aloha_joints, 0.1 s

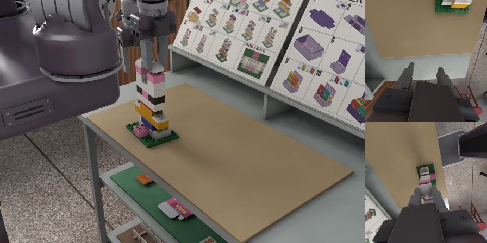R joints -37 13 51 86 0 30 133, 349 28 224, 0 0 -100, -99 10 0, 30. L joints 10 38 45 77 0 20 -114, 441 257 116, 0 0 -100, -97 25 0, 60. Torso joints 829. Base. Camera -222 -811 639, 53 68 -50, 79 -62 -1
[0.176, 0.666, 0.782, 1.339, -0.002, 0.357, -1.995, 0.64, -0.643, 0.224, 0.897, 1.495, 0.002, 0.523, 2.315, 0.32, 0.829, 0.000, 0.000, 0.000]

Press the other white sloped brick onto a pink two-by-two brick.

[0.176, 0.667, 0.782, 1.339, -0.002, 0.357, -1.995, 0.64, -0.641, 0.236, 0.900, 1.488, 0.002, 0.515, 2.313, 0.22, 0.829, 0.000, 0.000, 0.000]
